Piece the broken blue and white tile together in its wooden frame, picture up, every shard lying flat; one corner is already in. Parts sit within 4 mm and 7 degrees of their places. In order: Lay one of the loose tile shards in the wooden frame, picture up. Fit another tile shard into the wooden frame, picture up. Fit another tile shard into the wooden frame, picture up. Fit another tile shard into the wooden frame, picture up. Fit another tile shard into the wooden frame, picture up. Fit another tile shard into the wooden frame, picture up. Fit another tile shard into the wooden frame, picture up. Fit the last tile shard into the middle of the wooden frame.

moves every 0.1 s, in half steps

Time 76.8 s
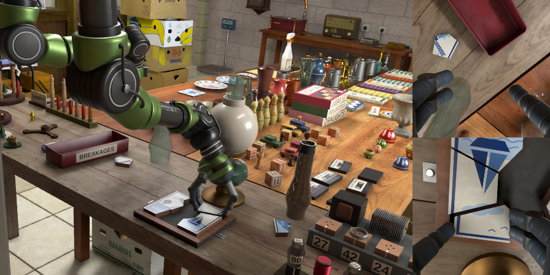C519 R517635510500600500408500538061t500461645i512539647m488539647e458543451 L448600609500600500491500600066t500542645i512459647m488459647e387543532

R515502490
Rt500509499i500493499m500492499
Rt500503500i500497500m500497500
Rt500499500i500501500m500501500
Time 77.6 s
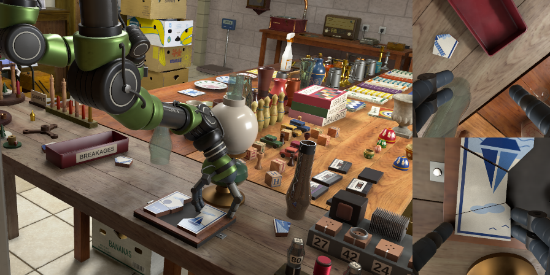C519 R519635509500600500408500538069t500457645i512543647m488543647e458543451 L449600609500600500491500600066t500542645i512459647m488459647e387543532

hold
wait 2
R499478498 L495518482500504500500
R500456493 L494540464500508500500
R503430472 L488570436500514500500
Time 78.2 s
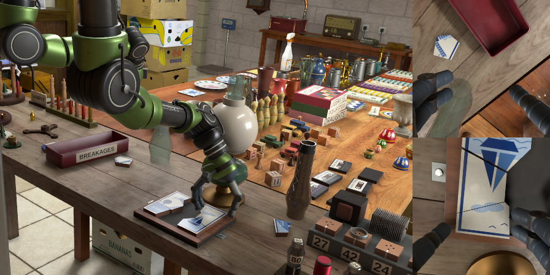C519 R519633509500600500408500538071t500455645i512543647m488544647e457543450 L448602607500600500492500600066t500542645i512459647m488459647e386543531

R507418441t500504500i500496500m500496500 L485590417500516500500
R516426402500502500500t500505500i500495500m500495500 L485604405500520500500
R527442374t500505500i500495500 L486606403499520498500
R552458365t500505500i500495500m500495500 L487592416499518498500
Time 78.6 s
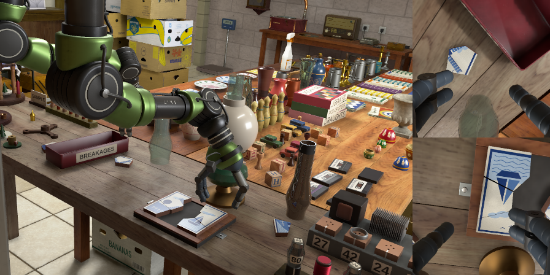C519 R521622497500600500408500539063t500460645i512539647m488540647e450543441 L446617594500600500502500600066t500542645i512459647m488459647e378541527

R577468371500502500500t500502500i500499500m500499500 L489572434499512498500
R606476390499502498500t500506499i500496499m500496499 L494544461500508500500
R625480409499502498500t500502500i500499500m500498500 L494524480500504500500
R636482428t500506499i500495499m500495499
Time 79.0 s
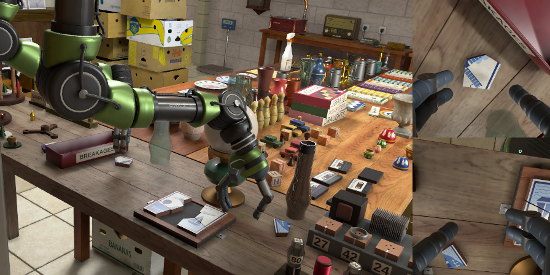C519 R535618479499600501408499539055t500464645i512536646m488536647e448543442 L445626586500600500507500600066t500542645i512459647m488459647e375540527

R637484439499502498500t500499500i500499500m500499500 L499502498
R618486454
R591490464499502498500
R555494479 L499498498
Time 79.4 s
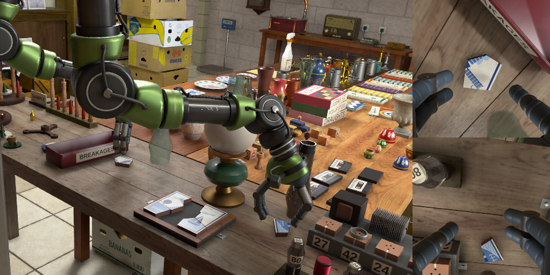C519 R554616471499600500408499540054t500464645i512535646m488535646e459543448 L445627586500600500508500600066t500542645i512459647m488459647e374540527

R527494487
hold
hold
R500498500
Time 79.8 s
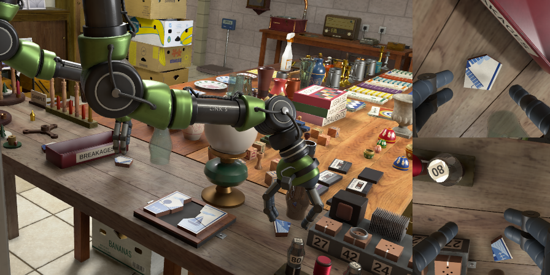C519 R558615470500600500409500541054t500464645i512535646m488535647e462543448 L445627585500600500508500600066t500542645i512459647m488459647e374540527

hold
hold
hold
hold
L497500502
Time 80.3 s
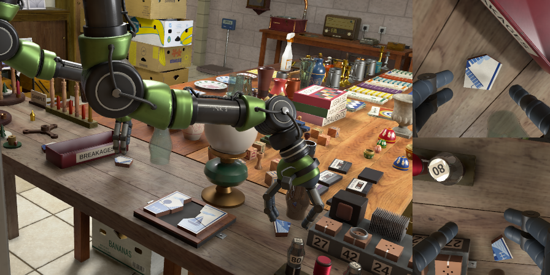C519 R558615470500600500409500541054t500464645i512535646m488535647e462543448 L445627586500600500508500600066t500542645i512459647m488459647e374540527

hold
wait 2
L499498498
hold
hold
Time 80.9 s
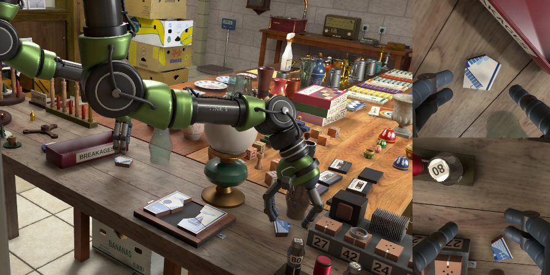C519 R558615470500600500409500541054t500464645i512535646m488535647e462543448 L445627586500600500508500600066t500542645i512459647m488459647e375540526

L499518498
L497538499
L500552500
L498554501t500499500i500501500m500501500
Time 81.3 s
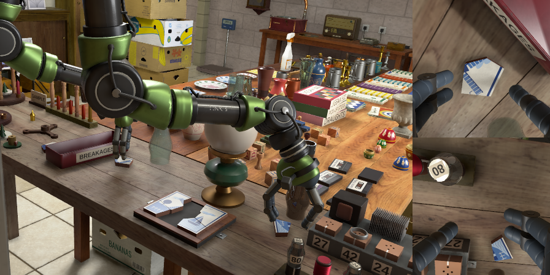C519 R558615470500600500409500541054t500464645i512535646m488535647e462543448 L445632586500600500507500600066t500542645i512459647m488459647e376541527

L500546500t500496500i500503500m500503500
L499536498t500499500i500500499m500501500
L499524498t500495500i500504500m500504500
Lt500501500i500500499m500501500
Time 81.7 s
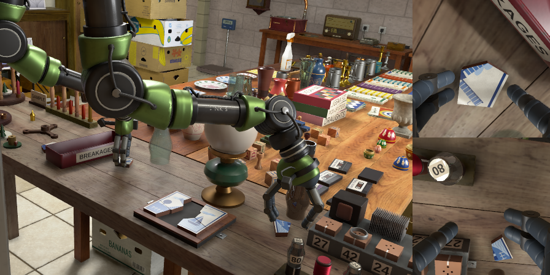C519 R558615470500600500409500541054t500464645i512535646m488535647e462543448 L445638586500600500508500600060t500538645i512462647m488462647e378541529

L497504499t500501500i500499500
Lt500496500i500504500m500504500
Lm500505500
Lt500495500i500505500m500505500
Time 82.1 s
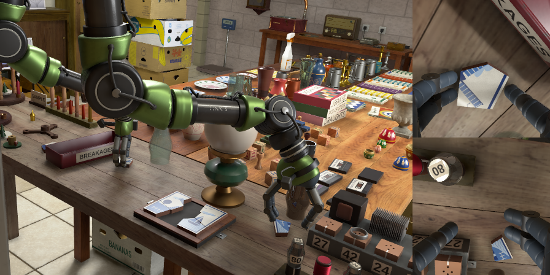C519 R558615470500600500409500541054t500464645i512535646m488535647e462543448 L445638586500600500508500600054t500536645i512465647m488465647e379541529

Lt500495500i500505500m500505500
Lt500495500i500505500m500505500
Lt500499500i500505500m500501500
Lt500501500i500501500
Lt500495499i500502499m500504499
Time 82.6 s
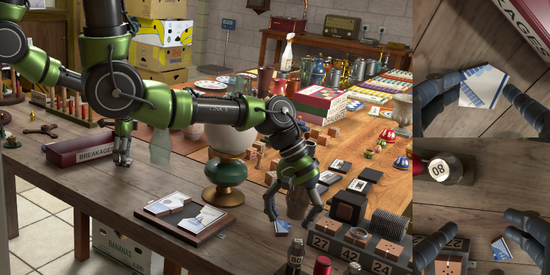C519 R558615470500600500409500541054t500464645i512535646m488535647e462543448 L445638586500600500508500600049t500534646i512469647m488467647e379541529

Lt500490498i500505499m500507499
Lt500487497i500508498m500509498
hold
Li500509499m500510498
hold
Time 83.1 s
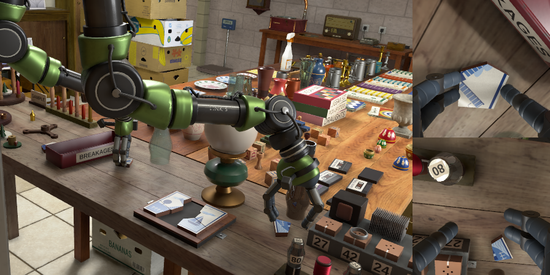C519 R558615470500600500409500541054t500464645i512535646m488535647e462543448 L445638586500600500508500600046t500531645i512469646m488468647e379541529

hold
L499478498
L501454494
L509424473500504500500
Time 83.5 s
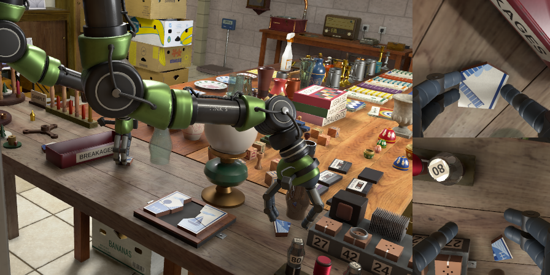C519 R558615470500600500409500541054t500464645i512535646m488535647e462543448 L445636586500600500507500600046t500531645i512469647m488468647e378541528

L520408445500508500500
L534412405500514500500
L547426373500520500500
L561448353499524498500
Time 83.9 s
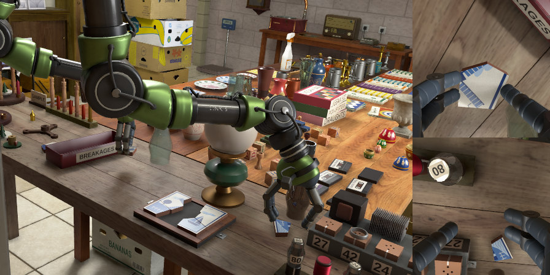C519 R558615470500600500409500541054t500464645i512535646m488535647e462543448 L450623574500600501513499599046t500531645i512469647m488468647e370540530

L570466342497524499500
L583484343497522499500
L595496347497522499500
L610510357498518501500
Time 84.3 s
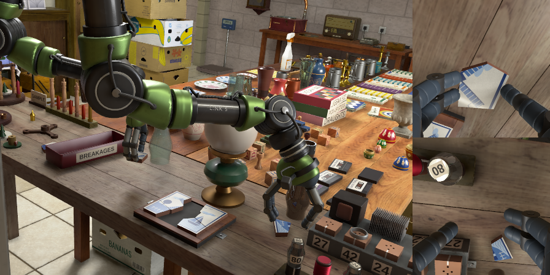C519 R558615470500600500409500541054t500464645i512535646m488535647e462543448 L462619551500600501526499597046t500531645i512469647m488468647e374541540

L621520366498516501500
L633530378498514501500
L641534389497512499500
L642538398499510498500
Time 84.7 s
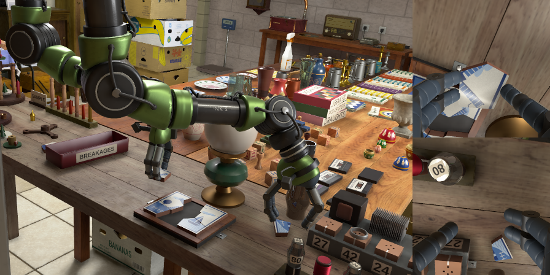C519 R558615470500600500409500541054t500464645i512535646m488535647e462543448 L482623532500600501533500594046t500531645i512469647m488468647e397543538

L635536407499508498500
L614530423499506498500
L587522440499506498500
L553514464
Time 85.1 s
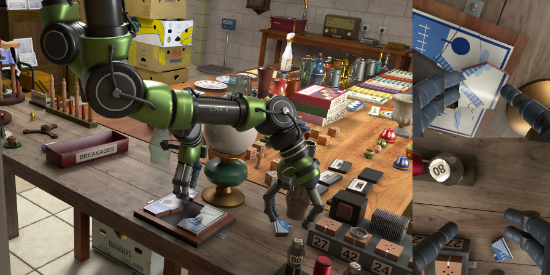C519 R558615470500600500409500541054t500464645i512535646m488535647e462543448 L502629519500600501537500593046t500531645i512469647m488468647e420539529

L526506481
hold
hold
hold
